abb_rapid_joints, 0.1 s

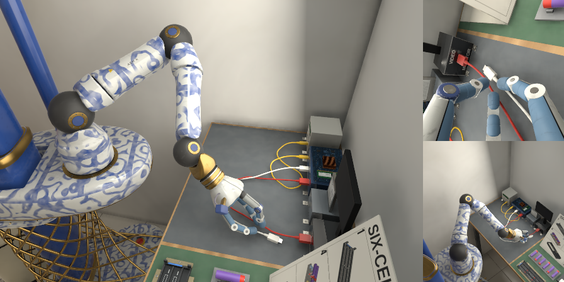R joints -33 67 -66 132 149 48 80, 517 -238 39, 62 -42 -66, -55 37 -75, 15, tips 0 -16 146, 13 7 147, -13 8 147. Torso joints 500. Base. Camera 392 -667 651, 4 79 -62, 100 -8 -4
MoveAbsJ [-32.6,66.8,-66.1,132.4,148.7,47.8,80.1], vmax, fine, tool0;
g_MoveTo 14.6;
Set_thumb [0.0,-15.7,146.5];
Set_index [12.9,7.1,146.6];
Set_middle [-13.3,7.9,146.8];
Set_torso [500.2];
Set_base [0.0,0.0,0.0];

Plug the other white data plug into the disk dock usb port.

MoveAbsJ [-29.6,68.7,-65.6,129.2,148.1,48.8,80.6], vmax, fine, tool0;
g_MoveTo 15.0;
Set_index [13.2,7.4,146.7];
Set_middle [-13.6,8.1,146.9];
Set_base [0.2,0.0,0.0];
